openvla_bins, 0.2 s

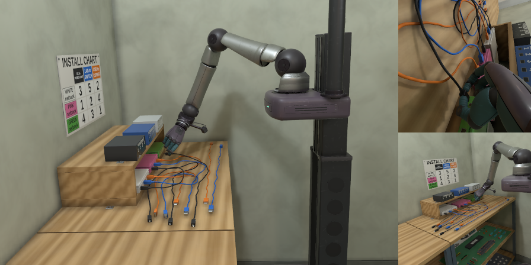R -140 101 1655, -52 83 21, -4 22 -97, 2, tips 18 34 107, 19 56 109, 7 45 62, -10 43 56, -22 42 50. Base. Camera 496, -5 -97 -22

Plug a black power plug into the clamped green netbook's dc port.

125 128 127 127 125 127 0 128 128 128 128 128 128 128 128 128 128 128 128 128 128 128 128 128 128
